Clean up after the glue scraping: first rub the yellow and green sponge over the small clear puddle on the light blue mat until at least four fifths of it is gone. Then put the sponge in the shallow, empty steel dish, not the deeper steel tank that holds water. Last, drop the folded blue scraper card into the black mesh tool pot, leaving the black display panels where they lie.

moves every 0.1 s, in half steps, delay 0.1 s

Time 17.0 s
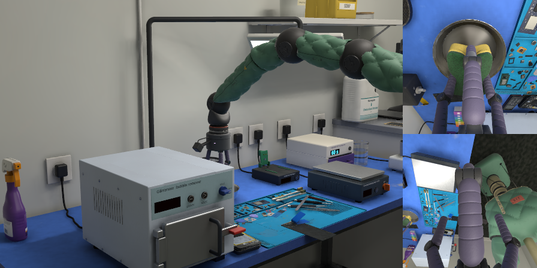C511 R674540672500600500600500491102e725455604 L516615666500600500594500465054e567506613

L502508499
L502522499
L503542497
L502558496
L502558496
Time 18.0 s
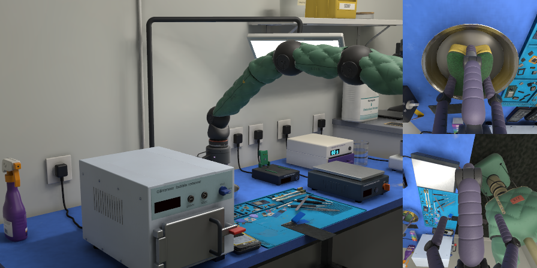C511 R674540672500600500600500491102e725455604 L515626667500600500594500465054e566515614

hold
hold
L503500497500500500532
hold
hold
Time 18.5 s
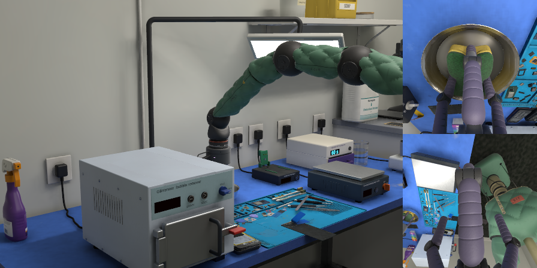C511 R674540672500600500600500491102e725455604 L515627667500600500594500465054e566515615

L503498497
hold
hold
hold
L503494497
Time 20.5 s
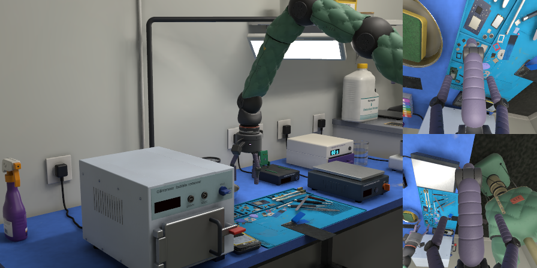C511 R674540672500600500600500491102e725455604 L540611640499600500600501500075e573479598

L604510388502456499500
L604510391502458499500
L601510394500460497500
L593510400499462498497
L579508418499468498500
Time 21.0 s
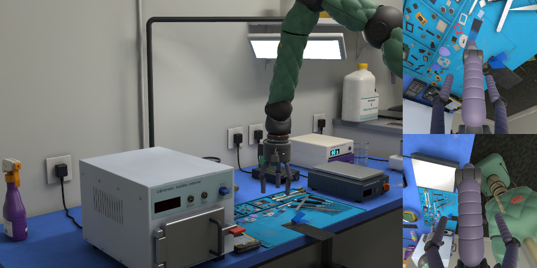C511 R674540672500600500600500491102e725455604 L559613619500600501596500528069e578471589

L560504437500476500500
L538502462500484500500
hold
hold
hold
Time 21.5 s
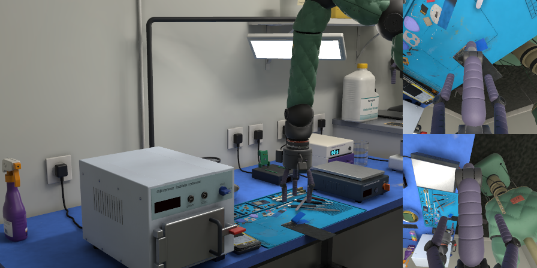C511 R674540672500600500600500491102e725455604 L570615607500600500590500543066e582470584

hold
hold
L503512497
L505530496500496500500
L505554496
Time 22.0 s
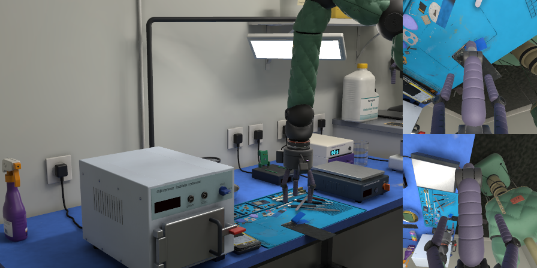C511 R674540672500600500600500491102e725455604 L570615607500600500590500544066e582470584

L505566496
L505568496
L505558496500498500500
L502538496
hold
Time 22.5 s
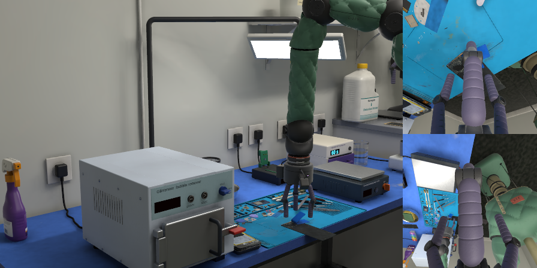C511 R674540672500600500600500491102e725455604 L571627606500600500589500546066e579481587

hold
L502498499
hold
hold
hold
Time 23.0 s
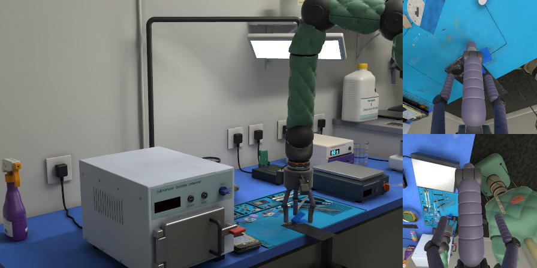C511 R674540672500600500600500491102e725455604 L571630606500600500589500546066e579484587

L502496499501500502460
L502494499501500502460
L502492499501500502460
L502492499500500500500
L503492497500500500462
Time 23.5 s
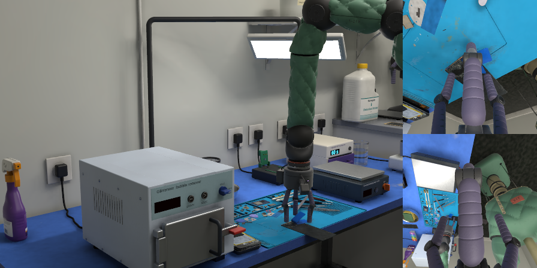C511 R674540672500600500600500491102e725455604 L571630606500600500589500546056e580484587

L503490497
L503476497
L500458500
L492428512503506503500
L482406529505512506500
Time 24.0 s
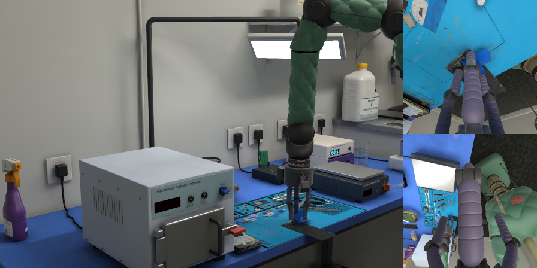C511 R674540672500600500600500491102e725455604 L571627606500600500589500546032e580481586

L466404556511522509500
L452418582515530514500
L441440599517536520500
L434454610518540524500
L431460613520542525500
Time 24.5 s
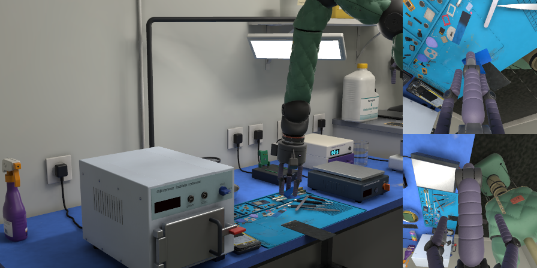C511 R674540672500600500600500491102e725455604 L564611617494600507594504533032e583469586

L431462613518542527500
L431462613516542528500
L430464614515540529500
L431464613516540531500
L431466613515540532500
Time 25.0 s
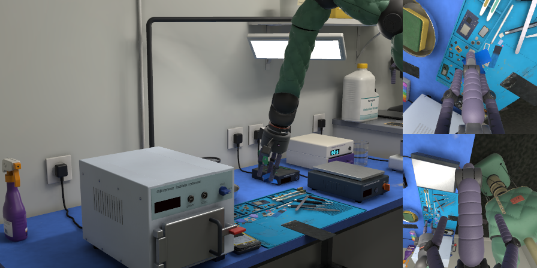C511 R674540672500600500600500491102e725455604 L551605639481596521598518508032e585470589

L431468613513540534500
L431470613512538535500
L431472613510538536500
L431474613510538536500
L431476613509536537500
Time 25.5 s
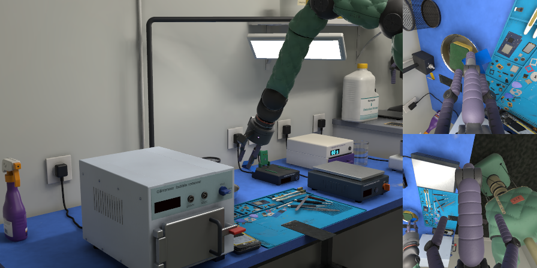C511 R674540672500600500600500491102e725455604 L537600662468588535591539485032e586477594

L431478613507534539500
L431480613507534542500
L431482613507532542500
L433484612506532543500
L433484612504530544500
